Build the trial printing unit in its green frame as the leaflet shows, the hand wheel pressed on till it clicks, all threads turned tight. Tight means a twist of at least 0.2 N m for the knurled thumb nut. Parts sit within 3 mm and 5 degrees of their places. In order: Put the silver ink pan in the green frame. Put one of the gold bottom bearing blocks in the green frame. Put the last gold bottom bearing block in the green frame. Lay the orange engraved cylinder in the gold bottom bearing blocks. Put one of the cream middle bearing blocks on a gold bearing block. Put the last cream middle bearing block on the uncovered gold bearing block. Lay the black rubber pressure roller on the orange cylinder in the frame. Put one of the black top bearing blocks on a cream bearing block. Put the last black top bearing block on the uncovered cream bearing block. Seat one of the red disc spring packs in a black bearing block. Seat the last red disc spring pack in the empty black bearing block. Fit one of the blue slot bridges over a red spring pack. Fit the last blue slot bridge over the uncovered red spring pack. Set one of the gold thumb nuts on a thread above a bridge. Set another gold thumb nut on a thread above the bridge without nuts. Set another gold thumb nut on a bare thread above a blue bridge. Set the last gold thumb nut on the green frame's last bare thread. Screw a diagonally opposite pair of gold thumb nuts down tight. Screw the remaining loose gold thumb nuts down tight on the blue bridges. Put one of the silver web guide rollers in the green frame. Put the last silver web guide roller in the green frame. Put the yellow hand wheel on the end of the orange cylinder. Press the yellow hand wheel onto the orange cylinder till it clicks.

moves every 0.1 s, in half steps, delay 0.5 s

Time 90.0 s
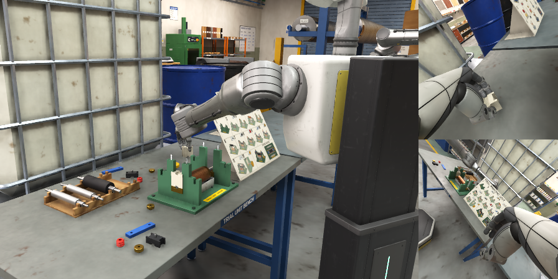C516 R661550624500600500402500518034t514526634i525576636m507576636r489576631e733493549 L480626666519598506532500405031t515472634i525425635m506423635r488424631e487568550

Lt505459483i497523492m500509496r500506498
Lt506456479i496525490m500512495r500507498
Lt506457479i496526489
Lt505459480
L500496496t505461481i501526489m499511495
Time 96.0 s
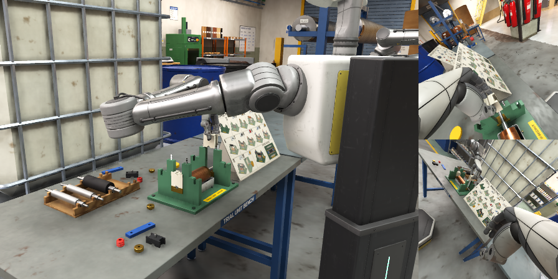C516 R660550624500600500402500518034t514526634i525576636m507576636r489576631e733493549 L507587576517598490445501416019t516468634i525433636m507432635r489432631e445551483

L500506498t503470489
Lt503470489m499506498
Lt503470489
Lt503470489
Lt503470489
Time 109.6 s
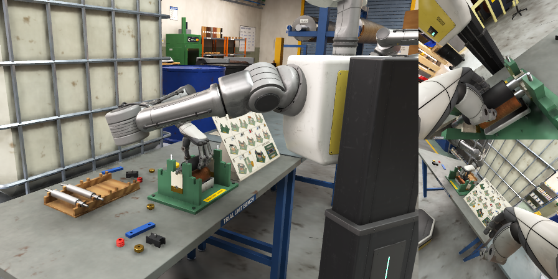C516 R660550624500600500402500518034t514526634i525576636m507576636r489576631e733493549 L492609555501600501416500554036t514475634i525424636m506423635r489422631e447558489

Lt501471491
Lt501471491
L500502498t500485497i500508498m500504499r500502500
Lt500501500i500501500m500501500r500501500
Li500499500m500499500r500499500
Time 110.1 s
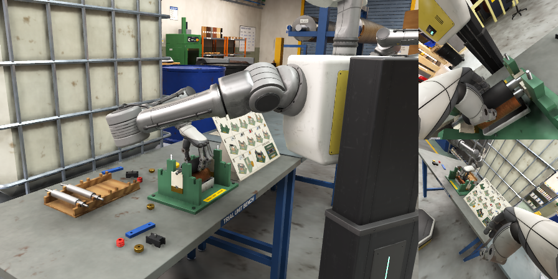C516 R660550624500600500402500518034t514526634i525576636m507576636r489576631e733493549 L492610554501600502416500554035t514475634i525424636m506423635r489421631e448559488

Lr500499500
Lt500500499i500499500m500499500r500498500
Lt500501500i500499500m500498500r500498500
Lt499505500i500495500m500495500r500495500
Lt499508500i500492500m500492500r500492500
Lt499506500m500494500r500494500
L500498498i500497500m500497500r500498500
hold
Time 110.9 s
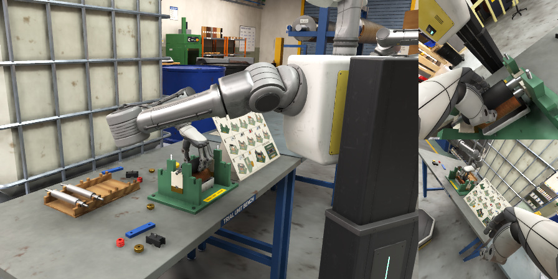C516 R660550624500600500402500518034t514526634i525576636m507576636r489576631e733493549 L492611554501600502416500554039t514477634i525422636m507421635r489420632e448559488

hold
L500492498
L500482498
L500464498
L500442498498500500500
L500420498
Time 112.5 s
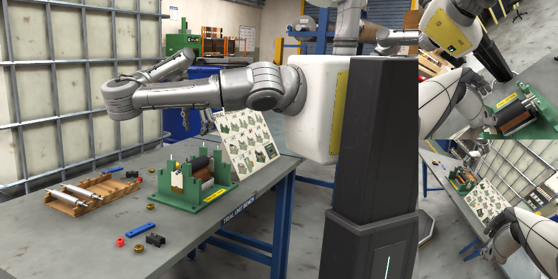C516 R660550624500600500402500518034t514526634i525576636m507576636r489576631e733493549 L492574555500600501416499554054t513484634i525415636m507414635r489413632e444540492

hold
hold
B501498500
B505491500
B511481500
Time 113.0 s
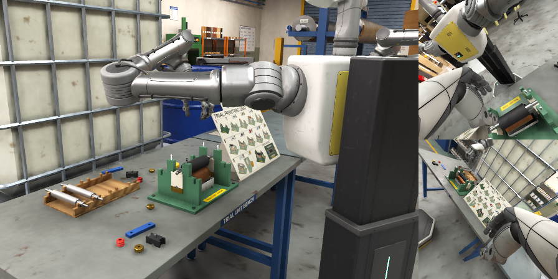C516 R660550624500600500402500518034t514526634i525576636m507576636r489576631e733494549 L492563555501600501416500554054t513484634i525415636m507414635r489413632e443530493

B518471501
B523462501
B527454501
B531447501
B534443501
B535441501
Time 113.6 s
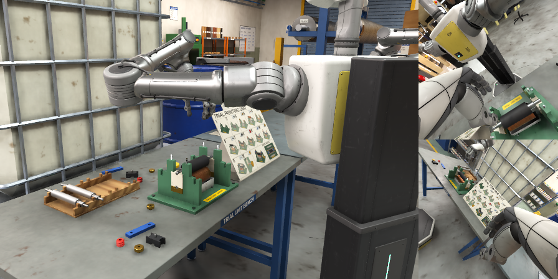C516 R663549627500600501402500518034t514526634i525576636m507576636r489576631e735494553 L494563558501600501416500554054t513484634i525415636m507414635r489413632e446530496

B536440501
B535441501
B533444501
B530449501
B526455501
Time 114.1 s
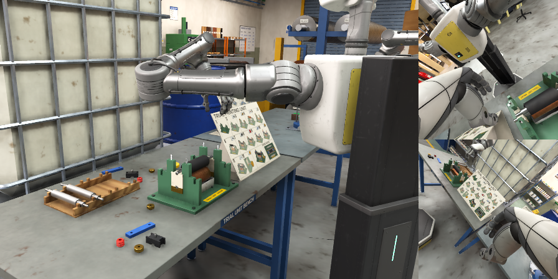C516 R680550653500600500401500517034t514526634i525576636m507576636r489576631e751494576 L512563583501600501415500553054t513484634i525415636m507414635r489413632e461530519

B522463501
B516473500
B510483500
hold
hold
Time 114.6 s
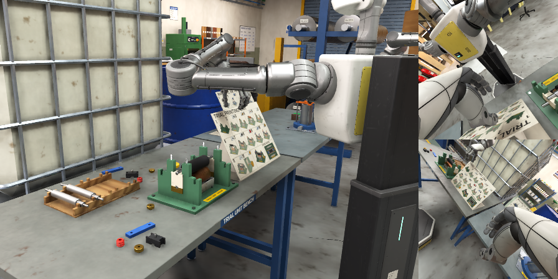C516 R699550681500600500401500517034t514526634i525576636m507576636r489576631e770494604 L531563611500600501415500553054t513484634i525415636m507414635r489413632e480530546

hold
hold
hold
hold
hold
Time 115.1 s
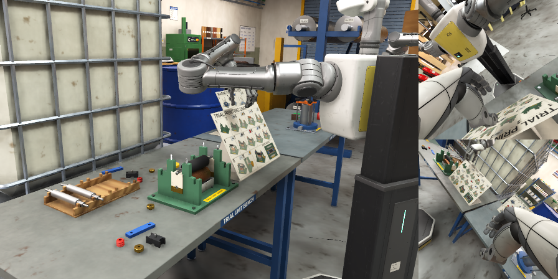C516 R705550691500600500401500517034t514526634i525576636m507576636r489576631e778494616 L537563620500600501415500553054t513484634i525415636m507414635r489413632e489530557

hold
hold
hold
hold
Lt500501500i500498500
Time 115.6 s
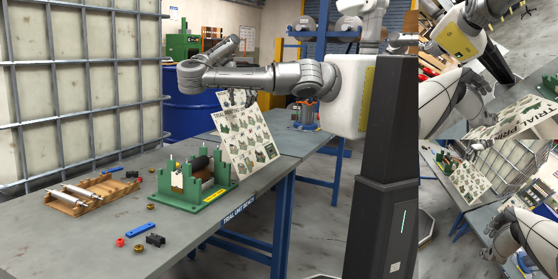C516 R705550691500600500401500517034t514526634i525576636m507576636r489576631e777494617 L537563620501600501415500553054t513484634i525415636m507414635r489413632e488530558

Lt499507501i500491501m500495500r500508498
Lt497516501i500485501m500486501r499529484
Lt496522500i500478500m500478501r500540463
Lt497519498i500485499m500479500r501534448
Li500489498r502516460
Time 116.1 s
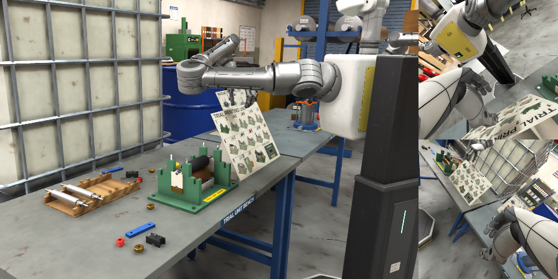C516 R704550690500600500401500517034t514526634i525576636m507576636r489576631e777494617 L537563620501600501415500553054t513484634i525415636m507414635r489413632e488530557

Lm500494499
Lr500501493
Lr500499495
Le500484500
Re500502504 Le500460496
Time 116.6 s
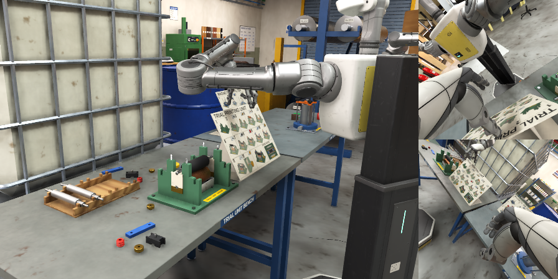C516 R704550690500600500401500517034t514526634i525576636m507576636r489576631e778494617 L537563620501600501415500553100t509508634i525392636m507391636r489457587e488530557

Le500446492
Le502442494
Le504442496
Le506446498
hold
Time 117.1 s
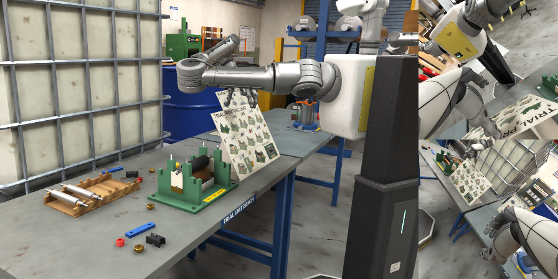C516 R704550690500600500401500517034t514526634i525576636m507576636r489576631e778494617 L536563620500600501415500553104t509510633i525388635m507387636r489457572e488529557

hold
hold
hold
L498498498500494500500t501495501i500503501m500503500
L494496500500486500500t501492501i500506501m500507500
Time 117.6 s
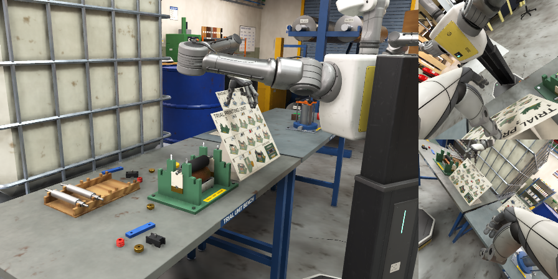C516 R704550690500600500401500517034t514526634i525576636m507576636r489576631e778494617 L537563620500600500415500553104t509510633i525388635m507387636r489457572e489514555

L482494503500472500500t502489501i500509501m500510500
L468494507500460500500t502489500i500510500m500511500
L448496510502450500500t502491500i501509499m500511500e501484460
L430498514502446500500t501491500i501509499m500511500
L409502515502444500500t502491500i500509500m500511500
L396506513500444500500t502490500i500510500m500511500
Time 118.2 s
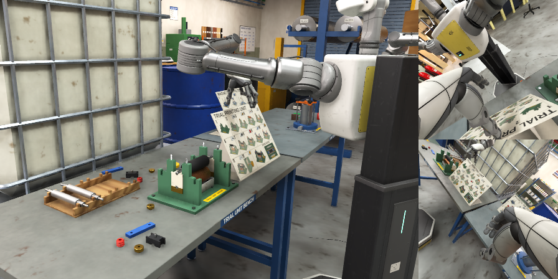C516 R704550690500600500401500517034t514526634i525576636m507576636r489576631e778494617 L536562620501600500413500549099t509506634i525391636m507390636r489457572e489513554

L386512508500444500500t502491500i500511500m500511500
L378516502500446502500t502491500i500511500m500505500
L374520496502448502500t500498500i500505500m500505500
L374522488502448502500t500498500i500504500m500504500e503498476
L377528480500450502500t500501500i500501500m500501500
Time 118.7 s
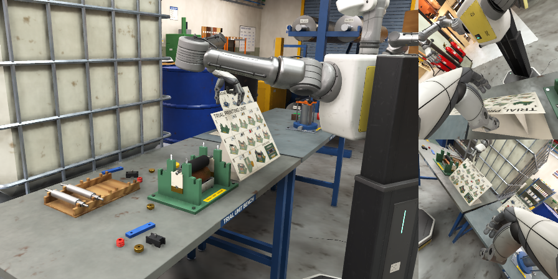C516 R704550690500600500401500517034t514526634i525576636m507576636r489576631e778494617 L521562624500600501400500508068t512491634i526406635m507407636r489457572e489510544

L379530474500452502500t500492499i500505499m500504499r500500499
L383536466500452502500t500499500i500501500m500501500r500499500
L385540460500452502500t500498500i500501500r500499500
L389546452500452502500i500498500m500499500r500500501
L394550449502452502500i500499500e500506488
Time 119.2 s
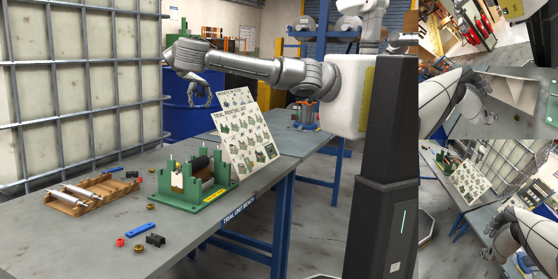C516 R704550690500600500401500517034t514526634i525576636m507576636r489576631e778494617 L490567625501600501408501461047t513481634i526419636m507419636r489457572e490511536

L400554443500452502500r500501500e500510488
L406560441500452504500e498518488
L414570439500450502500e500520488
L422578437500448502500
L432588440500448502500
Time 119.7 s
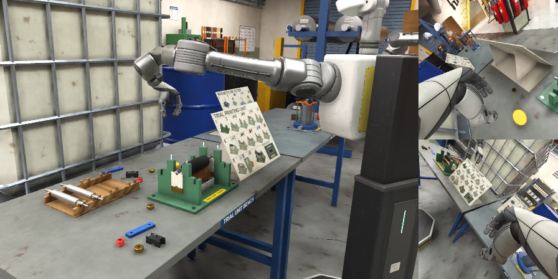C516 R704550690500600500401500517034t514526634i525576636m507576636r489576631e778494617 L460576617501600500433501426041t514478634i526421635m507421635r489456571e490513531

L446596446500446502500
L459594457500450502500
L473588467500454502500
L487570482500466502500
L496546492500478502500
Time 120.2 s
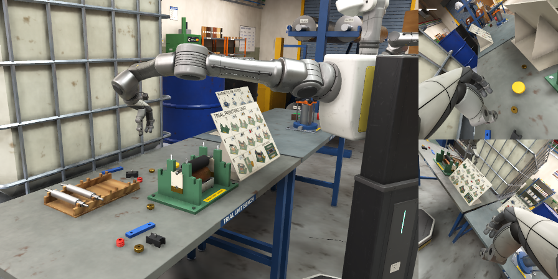C516 R704550690500600500401500517034t514526634i525576636m507576636r489576631e778494617 L436593602501600500471501404042t514478634i526420635m507420635r489457571e490517528

L502522496
L504506498500496502500
hold
hold
hold
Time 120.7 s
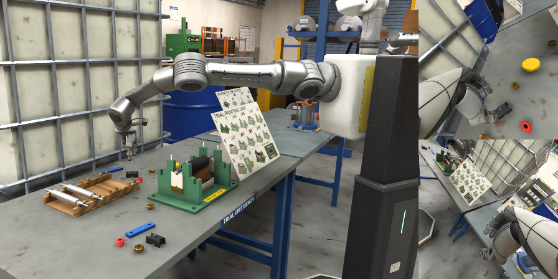C516 R704550690500600500401500517034t514526634i525576636m507576636r489576631e778494617 L425615592501600500511500401042t514478634i526420635m507420635r489457571e490524526

hold
hold
L502498502
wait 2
L502496498
hold
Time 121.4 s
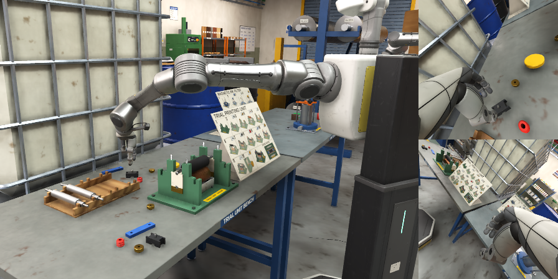C516 R704550690500600500401500517034t514526634i525576636m507576636r489576631e778494617 L425618592500600500516500401042t514478634i526420635m507420635r489457571e490525526

L502502498
L504512498
L504526498
L504540498
L504548498e495528518
L502546498
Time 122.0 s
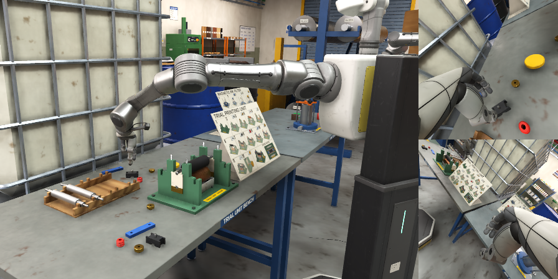C516 R704550690500600500401500517034t514526634i525576636m507576636r489576631e778494617 L425618592500600500516500401042t514478634i526420635m507420635r489457571e490525526

L502532498t500497500i500503500m500503500
L502520498t501492499r500500499
L502508500t500499500i500501500m500501500r500499500
Lt500497500i500501500m500501500
L502498498t500502500r500500501
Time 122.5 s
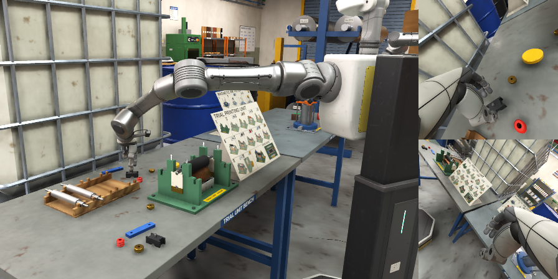C516 R704550690500600500401500517034t514526634i525576636m507576636r489576631e778494617 L426626592500600500516500401042t514478634i526420635m507420635r489457571e489530528

L502498498t500500501i500502500
Lt500497500i500505500m500504500
Lt501493500i500508500m500508500
Lt501494500m500510500
Lt501496500i500505500m500505500
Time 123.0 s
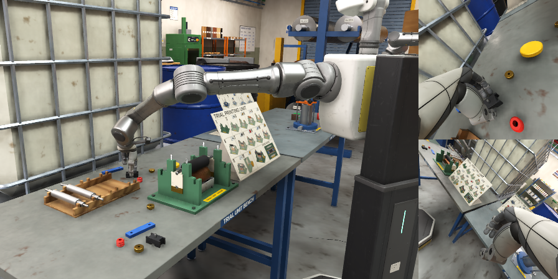C516 R704550690500600500401500517034t514526634i525576636m507576636r489576631e778494617 L426632592500600500516500401035t514474634i526423635m507423635r489456572e489534530

Lt500501500m501500500
Lt501484495i499507498m500506497r500500498
Lt503468488i498514495m499514494r500500497
Lt505459481i497519492m499519491r500500497
Lt504462482r500500497
L502494498t504462482i497520492m499519491r500500497
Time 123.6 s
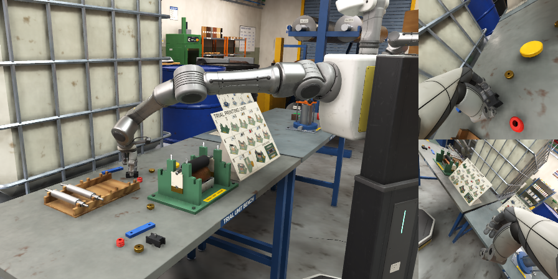C516 R704550690500600500401500517034t514526634i525576636m507576636r489576631e778494617 L426632592500600500516500401023t515470635i526431636m507431636r489457572e489534530

L502486498t504464484i497520493r500500497
L502478498t504466485i497519493m498518492r500500497
L502464500t503468487i497517494m498517493r500500497
L502454500t503471489i497516495m498515494r500499497
L500454498t502473490i497515495m499514494r500499497
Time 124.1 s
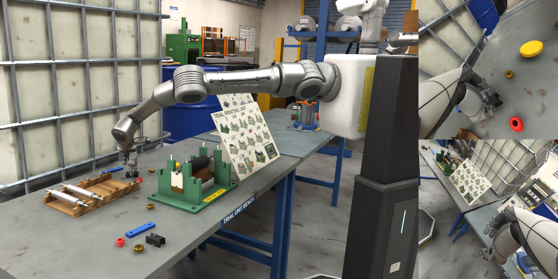C516 R704550690500600500401500517034t514526634i525576636m507576636r489576631e778494617 L426632592500600500516500401019t516466633i526432635m508431635r489457568e489534530

L504468500t502475491i498514496m500513495
L502482500t502476492i498513496m500512495r500499498
Lt502477492
Lt501478492i498512496m499511495r500499499
Lt501478492r500498499
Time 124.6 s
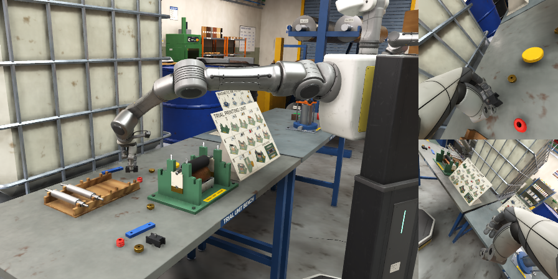C516 R704550690500600500401500517034t514526634i525576636m507576636r489576631e778494617 L425625592500600500516500401019t516467634i526432635m506432635r489456563e489529528

L504496498t502476492m499512495
L512492500t502474491i498513495
L524486505t502473490i498514495m499513495
L546478511t502473490
L570472516t502472489
L591464521t502472489m500513494
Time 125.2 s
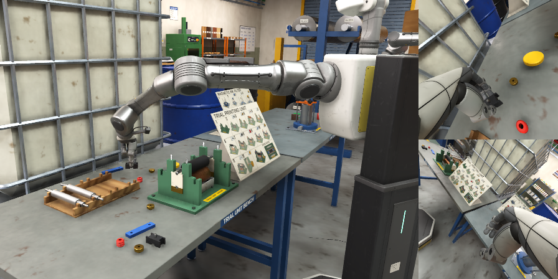C516 R704550690500600500401500517034t514526634i525576636m507576636r489576631e778494617 L425622592500600500516500401020t516467634i525432636m507432635r489454561e489527527

L605462517t502472489
L610460514502504500500t501473490
L610462506502508500500t501473490
L610460494500514498500t501473490
L609458480500520498500t501473490
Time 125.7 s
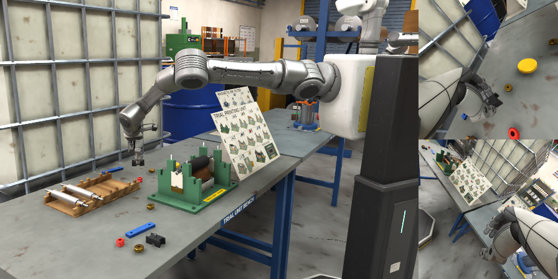C516 R704550690500600500401500517034t514526634i525576636m507576636r489576631e778494617 L434619594500600500516500401019t516467634i525432635m506432635r489453560e491520522

L603454461500524498500t501473490
L596452447500526498500t501474490
L582452431500528498500t501474491m499512495
L565454418500528498500t501474491e556460438
L545458405500526496500t501474491e558476432
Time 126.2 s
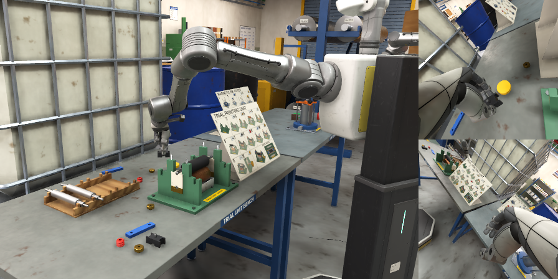C516 R704550690500600500401500517034t514526634i525576636m507576636r489576631e778494617 L461609596499600500511500401019t516467634i525432635m507432635r489453560e497505511

L527460395500526496500t500474491e560488430
L512464386498528496500t500474491m500512495e560496432
L498466380498530496500t500474491i499513496e554504442
L484470377500530496500t500474491
L476476381500530498500t500474491
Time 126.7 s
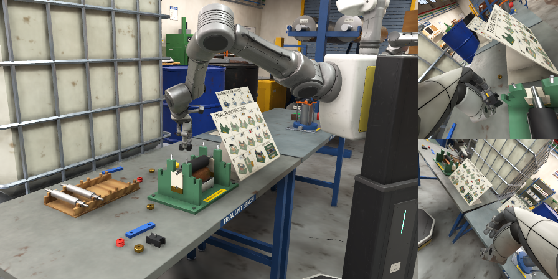C516 R704550690500600500401500517034t514526634i525576636m507576636r489576631e778494617 L483598581499600501489500401019t516467634i525432635m506432635r489453560e509492497

L471488397498530498500t500475491
L473500417498530498500t500475491i498512496m499511495
L480512445498524498500t500476491
L487520470498516498500t500476491
L494518486t500476491
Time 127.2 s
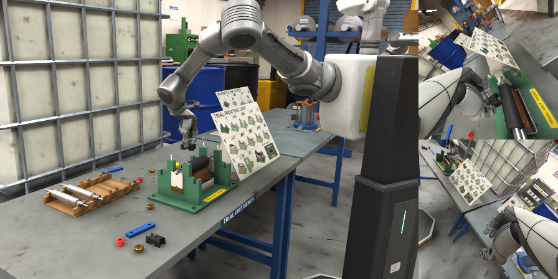C516 R704550690500600500401500517034t514526634i525576636m507576636r489576631e777494617 L485589553500600501466501406019t516468634i526432635m507432635r489453560e524491480

L498512494500502500500t500475491
L500506498t500474491i498513496m500512495
Lt500474491
Lt500474491
Lt500474491
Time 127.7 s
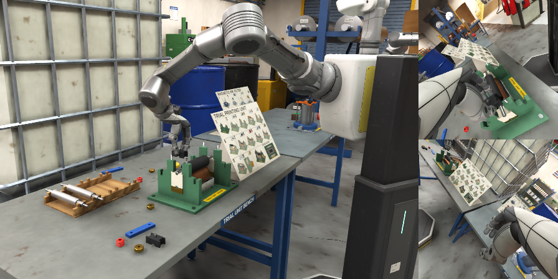C516 R704550690500600500401500517034t514526634i525576636m507576636r489576631e777494617 L480591534501600500446501416019t516468634i526432635m506432635r489453560e524494478

Lt499475491i497512496m499511495
L502500500500498502500t499475491
L502502502500496502500t499476492i498512496
L502504500t499475492
L502506500500498500500t499475491
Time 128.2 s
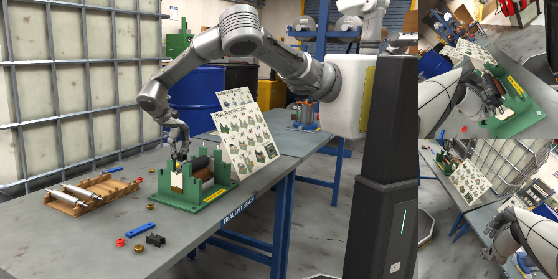C516 R704550690500600500401500517034t514526634i525576636m507576636r489576631e777494617 L479593534501600500446501416019t516468634i526432635m507432635r489453560e523494479

L502508500t499475491
L502510498t499475491
L502508498t499475491
L502504498t499475491
L502502498t499475491
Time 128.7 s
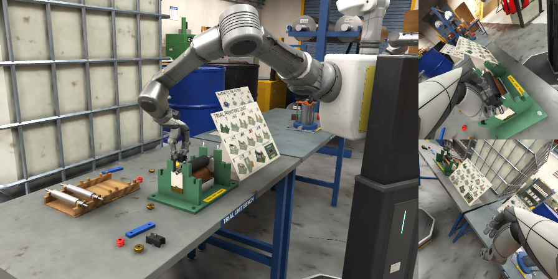C516 R704550690500600500401500517034t514526634i525576636m507576636r489576631e777494617 L479594534501600500447500415020t516468634i526432635m507432635r489453560e523494479

Lt499475491
Lt499475491
Lt499475491
Lt499475491
Lt499475491m499511496
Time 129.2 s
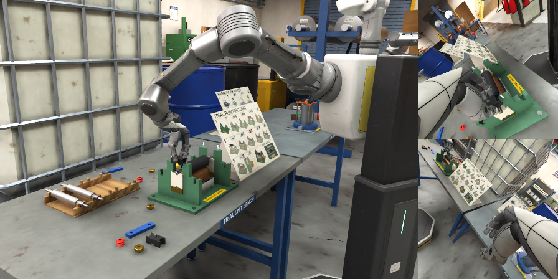C516 R704550690500600500401500517034t514526634i525576636m507576636r489576631e777494617 L479596534501600500448500415019t516468634i526432635m507432635r489453560e522495480

Lt499475491
Lt499475491
L502498496t499475491
Lt499476491
Lt499476492
Lt499476492
L502502498t499476492
L502512498t499476492
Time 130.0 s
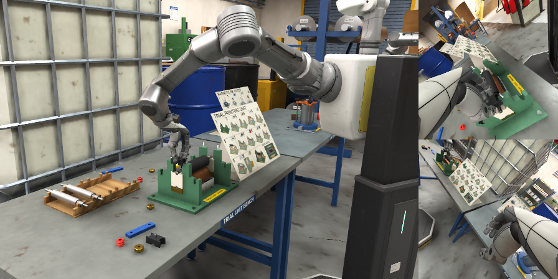C516 R704550690500600500401500517034t514526634i525576636m507576636r489576631e777494617 L479596534501600500448500415020t516468634i526432635m507432635r489453560e522495480

L502524500t499476492
L500532500t499476492
L500530498t499477492m500510496
L502518498t499477492
L502508498t499488497i499506498m500505498
L502502498t500500501i499500500m499500500
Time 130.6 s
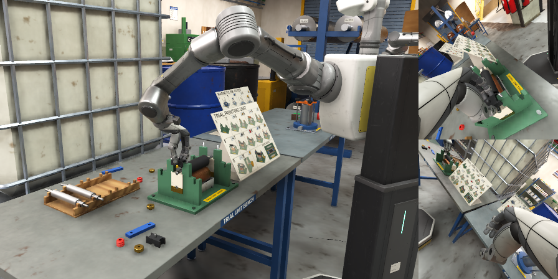C516 R704550690500600500401500517034t514526634i525576636m507576636r489576631e777494617 L479598534501600500448501415020t516468634i526432635m507432635r489453560e521495480

Lt500501500i500499500
Li500499500m500499500
Lt500500499i500499500m500499500
Li500499500m500498500
Lt499504500i500494500m500494500
